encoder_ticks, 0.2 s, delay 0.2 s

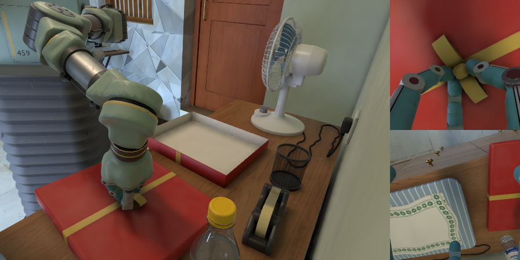R joints 107 -1 -98 52 -111 116 104, 588 19 228, 0 0 -100, 0 100 0, 142, tips 0 -82 147, 71 41 147, -71 41 147. L joints 94 -15 115 60 33 109 52, 554 277 46, -30 -12 -95, -60 79 9, 11, tips 0 23 147, 6 -6 146, -8 -5 146. Torso joints 311. Camera 973 328 414, -87 19 -45, 18 98 6
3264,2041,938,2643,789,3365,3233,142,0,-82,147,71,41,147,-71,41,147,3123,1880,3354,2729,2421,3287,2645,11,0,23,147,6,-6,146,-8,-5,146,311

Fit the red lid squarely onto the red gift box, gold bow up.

3264,2041,939,2644,789,3364,3233,142,0,-82,147,71,41,147,-71,41,147,3142,1876,3354,2740,2403,3302,2633,0,0,10,142,-6,4,138,4,2,138,311
